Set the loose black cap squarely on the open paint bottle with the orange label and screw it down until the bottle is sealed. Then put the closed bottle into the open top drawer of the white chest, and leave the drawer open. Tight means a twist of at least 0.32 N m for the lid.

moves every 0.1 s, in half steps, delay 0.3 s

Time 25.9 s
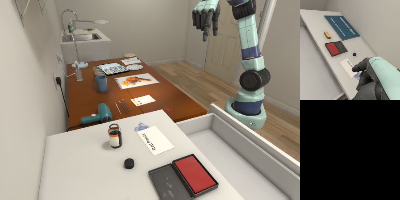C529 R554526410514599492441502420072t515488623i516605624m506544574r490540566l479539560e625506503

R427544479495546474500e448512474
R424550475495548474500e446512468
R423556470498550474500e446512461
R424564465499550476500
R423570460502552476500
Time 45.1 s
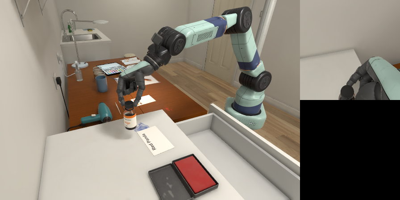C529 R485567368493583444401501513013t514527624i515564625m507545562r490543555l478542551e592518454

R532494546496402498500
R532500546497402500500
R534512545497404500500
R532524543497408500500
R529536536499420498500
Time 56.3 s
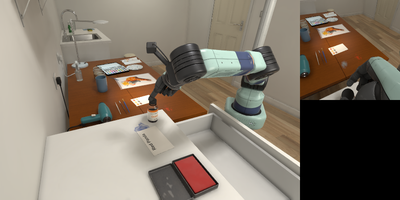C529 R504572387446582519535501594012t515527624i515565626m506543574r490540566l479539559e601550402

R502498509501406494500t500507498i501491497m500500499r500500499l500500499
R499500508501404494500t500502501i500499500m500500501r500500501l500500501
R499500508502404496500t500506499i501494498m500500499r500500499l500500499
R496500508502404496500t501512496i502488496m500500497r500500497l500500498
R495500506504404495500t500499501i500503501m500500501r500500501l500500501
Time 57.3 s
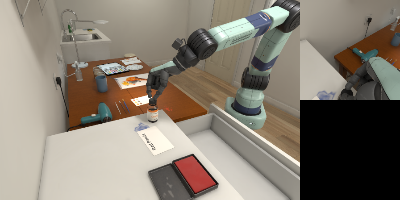C529 R504573388469587462423501564001t515534624i516558625m506543574r490540566l479539559e629511428

R491494502504410502500
R490494500504408502500
R492494499504404502500
R490494497501402502500
R492494496501406502500
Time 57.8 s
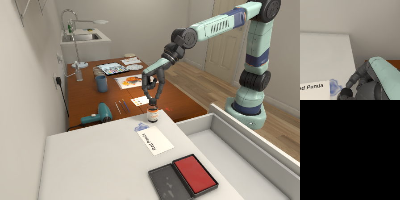C529 R504573388502589455400501498006t515532625i516561625m506543574r490540566l478539559e617506450

R490496497500410503500
R493496498500426503500
R496498501500444503500
R498498501501466502500
hold
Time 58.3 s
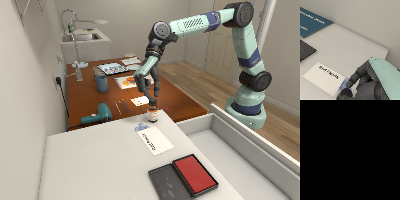C529 R503572388527591469423501436006t515532625i516561625m506543574r490540566l478539559e598513460

hold
hold
R500506497
R501510494
R501516494
R500518497
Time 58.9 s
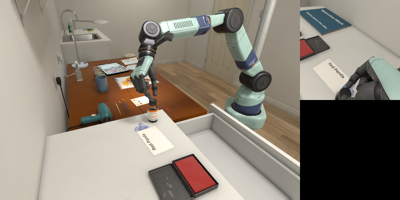C529 R503572388532592476438501422006t515532625i516561625m506543574r490540566l478539559e589519461

R502518499
R501518502
R502518499
hold
R502518499t497499500
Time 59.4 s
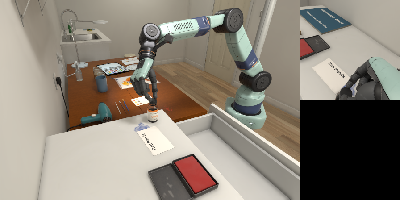C529 R503574388532591475438501422005t516532624i516561625m506543574r490540566l478539559e589519461

hold
Ri499501501
R502518499t496499500
R502524499t498502499i500498499
R503532498t499505499i501495498m500500497r500500497l500500498
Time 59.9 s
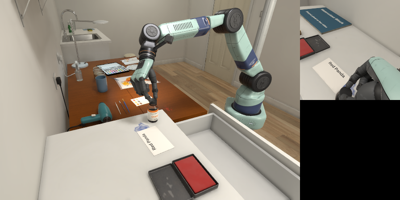C529 R503574388532591475438501422005t517532624i516561625m506543574r490540566l478539559e589519461

R504540499500502500500t499504500
R504546499500506500500t498505499m500500497r500500497l501500497
R506550501502510499500i500495499m500500497r500500497
R507554500502514499500m500500497l501501498
R506556498503520498500m500500497r500501498l500501498
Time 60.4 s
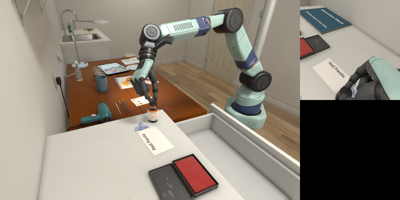C529 R503575388531591475438500422005t518533624i516561625m506544572r490540564l478539558e589519461

R507558500502526496500m500500497r500501498
R509560498502530496500
R509560498503532498500
R509560498503534498500
R508562497505534496500
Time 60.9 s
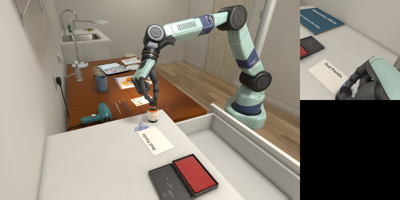C529 R503575388528591470429499429004t519533623i516561625m507544568r490541561l479540555e593516462

R508562497505536496500
R508562497505536496500
R508564497503536498500
R508564497503536498500
R496502498500492500500
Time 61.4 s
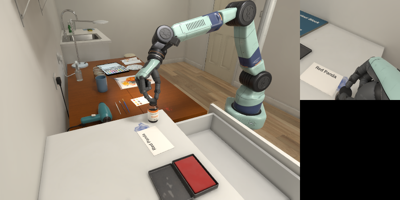C529 R503575388521591464416499446004t519533623i517561625m507544567r490541560l479540554e601511460

R496502498
hold
Rr500501499l500500499
hold
R500504500t497505499
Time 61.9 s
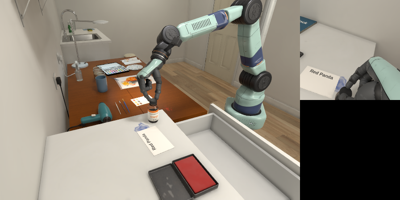C529 R503574388518591462410499456004t519533623i516560625m507544567r490541560l479540554e603510459

R500496500
R500490500
R500484500
R500480500t499503500i500498500
Rt500502500m500500501r500500501l500500501
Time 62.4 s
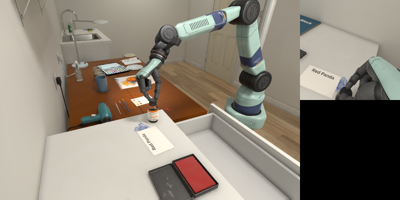C529 R503574388518591462411499454003t518533624i516559625m507544567r490542559l478540553e603510459

R500492500t500501500i500499500m500500502
Rt500496501i500503501m500500505r500499504l500499504
Rl500499503
hold
R500500500502494499500t500494500i499506500m500500502r500500502l501500502
